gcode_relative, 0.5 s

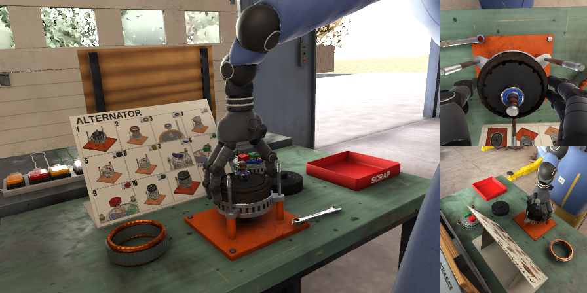R 543 107 922, 0 1 -100, -1 100 1, 128, tips 0 -76 177, 15 74 178, -15 74 179. Base. Camera -76 459 1207, 87 -42 -26, -45 -89 -6

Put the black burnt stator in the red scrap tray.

G91 G1 X0.1 Y0.3 Z-0.3 A0.0 B0.0 C0.0 S117.4
M100 (thumb) 0.0 1.7 1.0
M100 (index) 0.0 -7.0 0.1
M100 (middle) 0.0 -6.1 0.0
